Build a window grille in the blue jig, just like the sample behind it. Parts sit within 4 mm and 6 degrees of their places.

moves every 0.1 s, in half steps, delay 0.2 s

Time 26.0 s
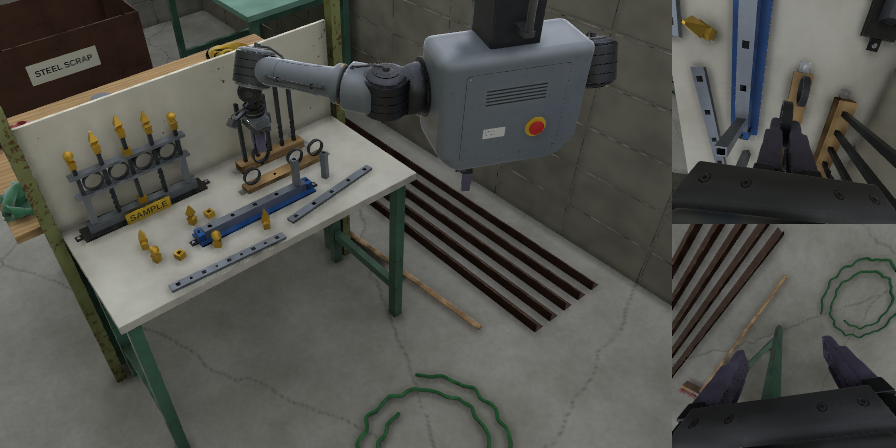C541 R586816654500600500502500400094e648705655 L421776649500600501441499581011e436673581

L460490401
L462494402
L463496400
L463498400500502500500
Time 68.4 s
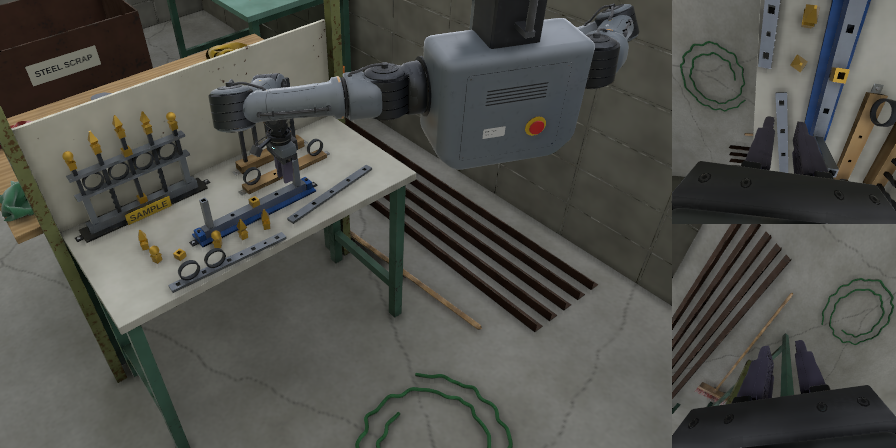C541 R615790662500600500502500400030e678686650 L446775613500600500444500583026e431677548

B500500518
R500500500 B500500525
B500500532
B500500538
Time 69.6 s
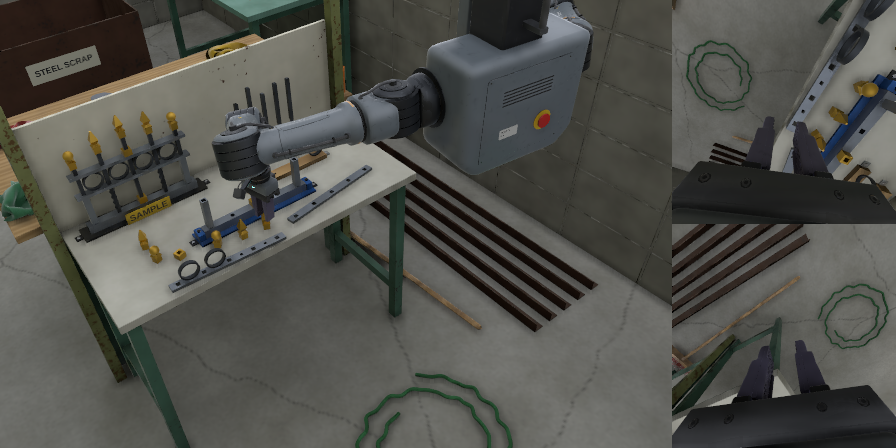C541 R578790669500600500535500406030e642686678 L434775566500600500420500560026e442677500

B500499579
B500499581
B500500582
B500500581
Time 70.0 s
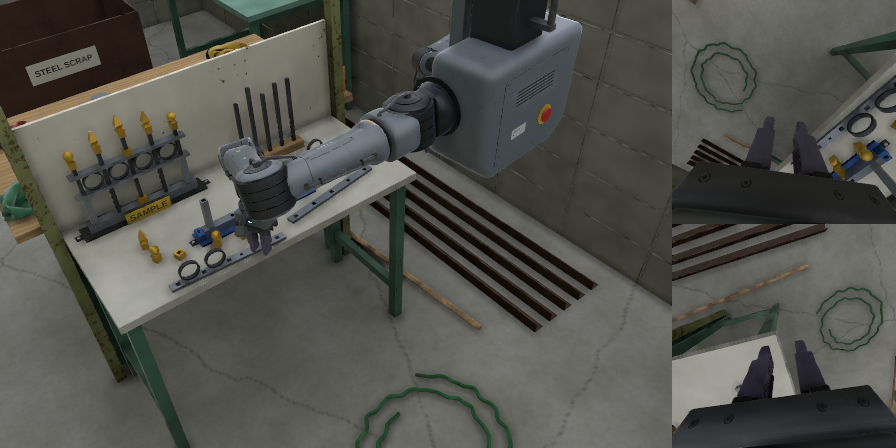C541 R552790665500600500556500417030e612686689 L436775532500600500408500540026e459677470

B500500581
B500500581
B500500580
B500500578
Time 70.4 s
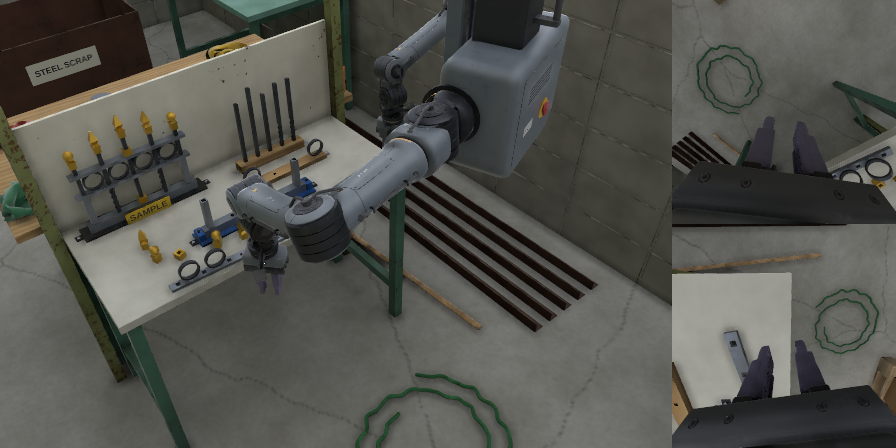C541 R525790655500600500575500434030e577686693 L446775497500600500401500515026e484677442

B500500574
B500500571
B500500568
B500500563
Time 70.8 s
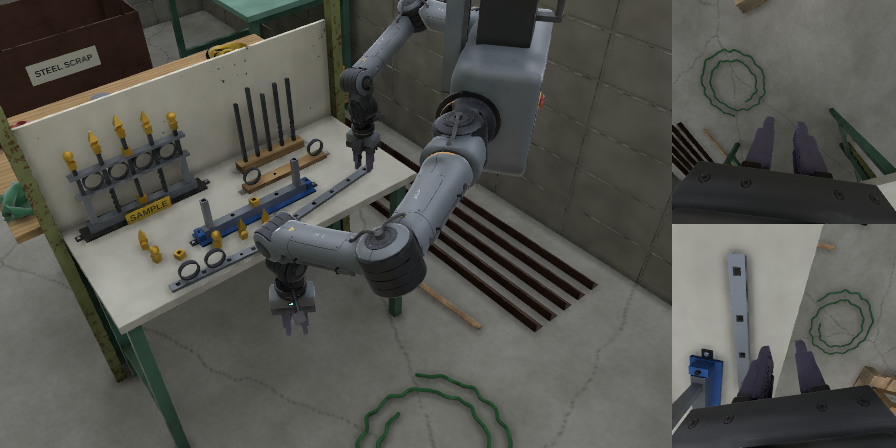C541 R503790639500600500589500454030e544686689 L464775467500600500400500491026e514677423

B500500558
B500500553
B500500547
B500500541
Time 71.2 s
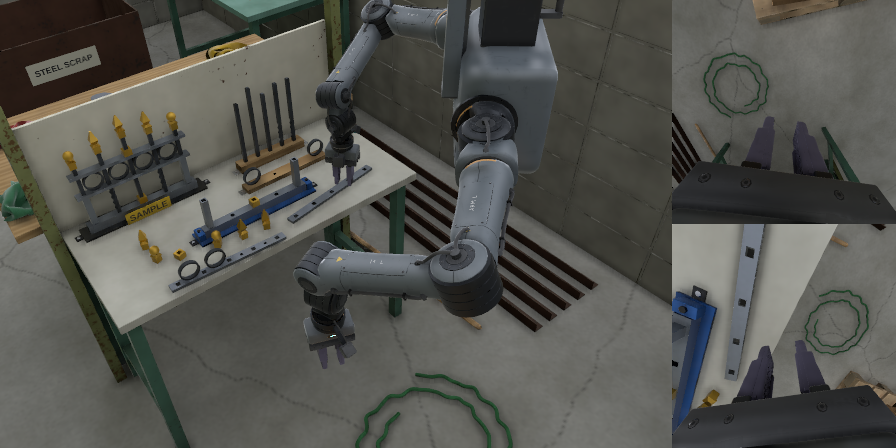C541 R488790622500600500596500472030e518686679 L484775446500600500404500471026e542677413

B500500534
B500500527
B500500521
B500500514
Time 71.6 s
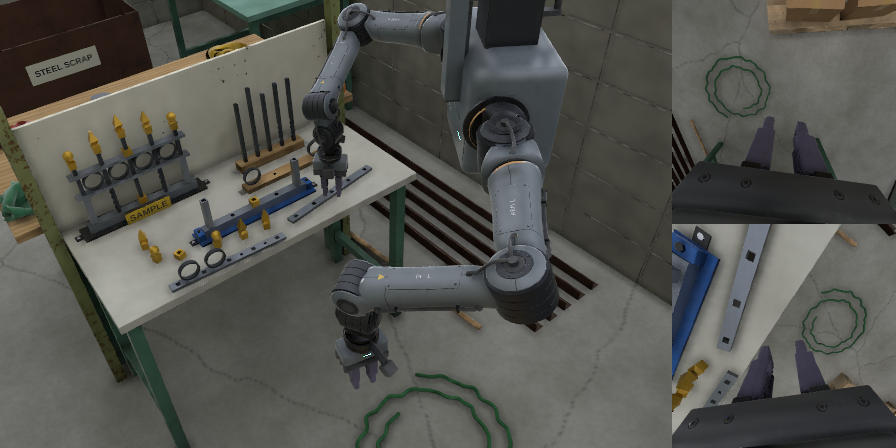C541 R480790610500600500599500485030e502686670 L499775435500600500409500459026e561677409

B500500506
hold
hold
hold
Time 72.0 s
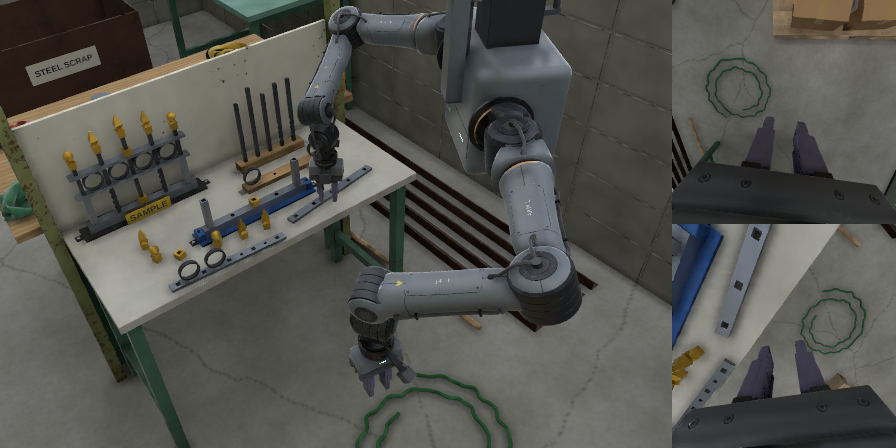C541 R477790605500600500599500490030e497686666 L505775431500600500411500455026e567677408

hold
R496496526500504500500
R491492558500510500500
R488488584500518500500
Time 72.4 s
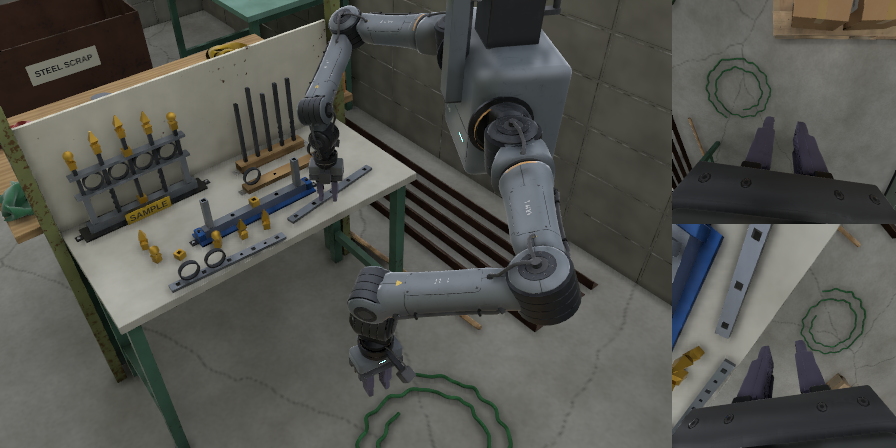C541 R477790605500600500599500489030e497686667 L504775431500600500411500455026e567677408

R485484597500524500500
R483480600500528500500
R482478602500530500500e556476551
R482476602500528500500
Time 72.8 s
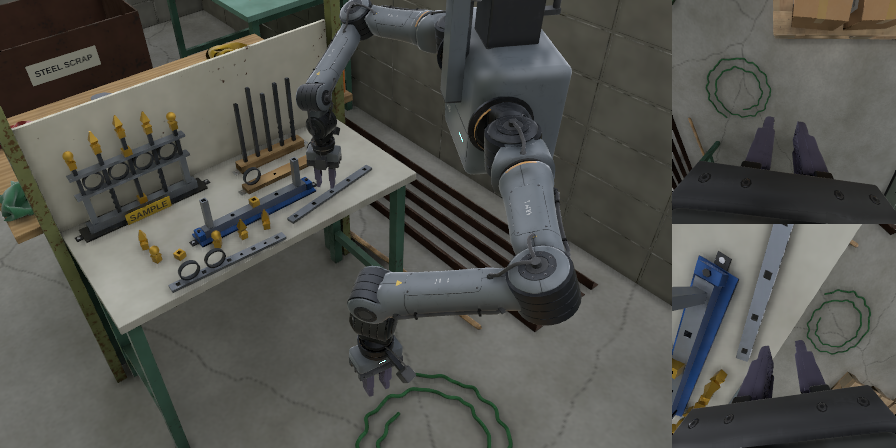C541 R475787622500600500597500477030e507683678 L505775431500600500411500455026e567677408

R481476601500528500500
R481478601500528500500
R481482601500528500500
R482490602500528500500
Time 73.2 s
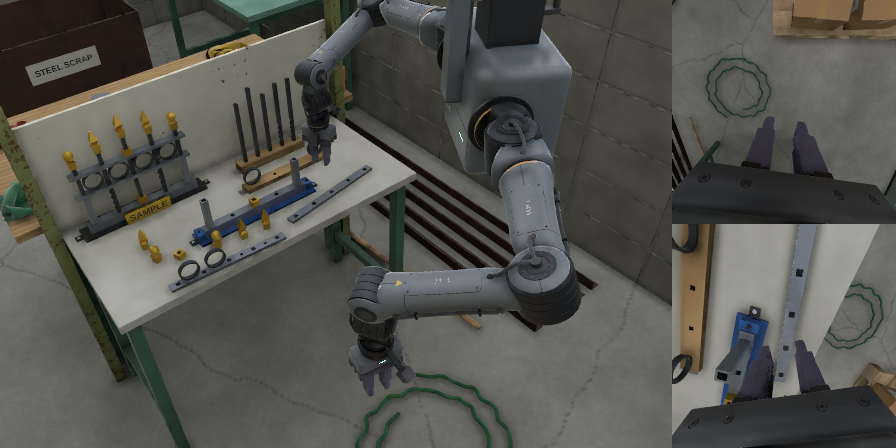C541 R471782645500600500590500456030e520679688 L505775431500600500411500455026e567677408

R483500604502528501500
R484510603502530501500
R485518601500530500500e507500504
R485530597500528500500e497500498
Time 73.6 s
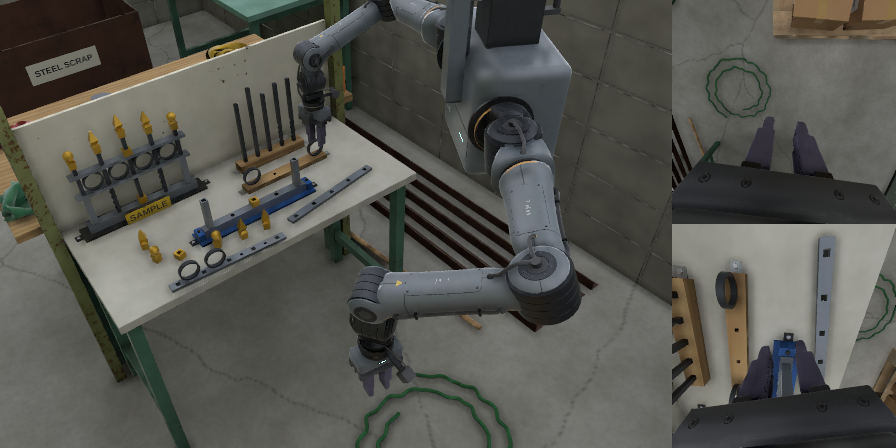C541 R467780668500600500578500437030e528678693 L505775431500600500411500455026e567677408

R486538588502526501500e487512494
R493544561502516501500
R495544535500508500500
R498528515
